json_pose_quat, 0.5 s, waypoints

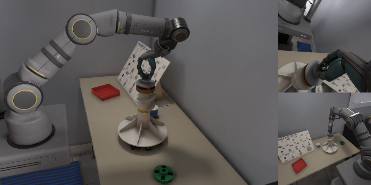R 484 74 310, 0 0 -100, -65 76 0, 21, tips 13 21 104, 18 54 106, 4 55 105. Base. Camera 193 -678 657, 30 83 -47, 95 -31 5
{"arm": {"position": [0.484, 0.074, 0.310], "rotation": [0.002, -0.345, 0.939, 0.000], "gripper": 0.021, "thumb": [0.013, 0.021, 0.104], "index": [0.018, 0.054, 0.106], "middle": [0.004, 0.055, 0.105]}, "base": [0.000, 0.000, 0.000]}

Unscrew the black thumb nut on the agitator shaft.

{"arm": {"position": [0.485, 0.073, 0.310], "rotation": [0.001, -0.469, 0.883, 0.000], "gripper": 0.008, "thumb": [0.013, 0.022, 0.104], "index": [0.018, 0.053, 0.105]}}
